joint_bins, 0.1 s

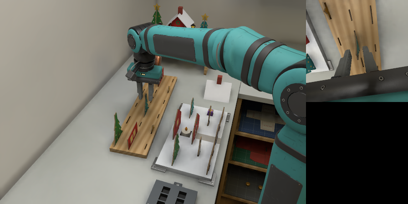R joints 6 -3 108 0 74 50, 620 -54 909, 0 0 -100, 83 56 0, 26. Camera -29 444 1497, 62 -51 -60, -64 -77 -1

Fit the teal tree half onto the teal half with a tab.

128 128 128 128 128 128 0
